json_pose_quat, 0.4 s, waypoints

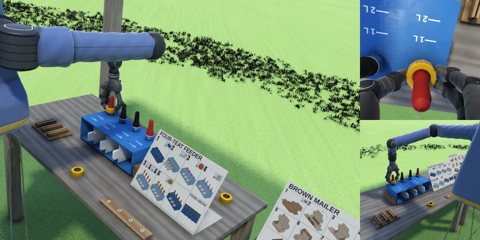R 822 4 193, 1 -1 -100, 10 100 -1, 48, tips 0 -35 177, 15 37 178, -15 34 178. Base. Camera -664 -1280 1093, 79 45 -43, 55 -83 14
{"arm": {"position": [0.822, 0.004, 0.193], "rotation": [0.004, 0.050, 0.999, -0.003], "gripper": 0.048, "thumb": [0.000, -0.035, 0.177], "index": [0.015, 0.037, 0.178], "middle": [-0.015, 0.034, 0.178]}, "base": [0.000, 0.000, 0.000]}

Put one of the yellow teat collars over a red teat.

{"arm": {"position": [0.817, 0.006, 0.190], "rotation": [-0.001, 0.427, 0.904, 0.001], "gripper": 0.032, "thumb": [0.000, -0.020, 0.173], "index": [0.015, 0.023, 0.175], "middle": [-0.015, 0.023, 0.175]}, "base": [0.000, 0.000, -0.001]}
